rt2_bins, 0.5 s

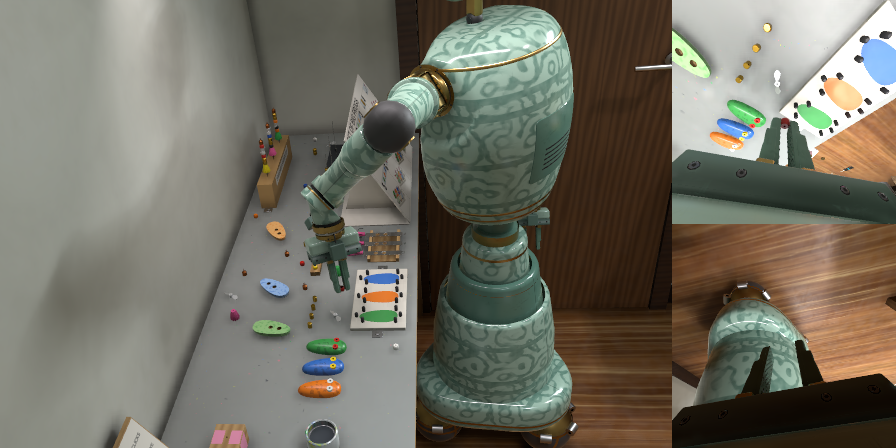R 52 -325 470, -23 30 -93, -80 -60 1, 30. L 70 535 898, -24 13 -96, -50 -87 0, 11. Base. Camera -776 1351 1866, 59 -58 -56, -75 -66 -11

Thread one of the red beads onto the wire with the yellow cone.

0 128 128 128 128 128 128 185 209 85 147 128 128 109 254 128 128 128
